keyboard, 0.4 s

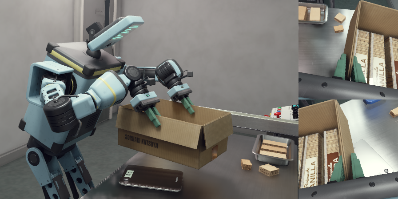R 59 368 1244, 57 71 -41, -57 -1 -82, 15. L 208 365 1453, 58 71 -39, -57 2 -82, 12. Camera 575, 1 22 98, 100 -6 0

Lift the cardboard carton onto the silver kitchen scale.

R> a34 f3 s69 e8 x6 L> a6 f3 s93 e8 x4
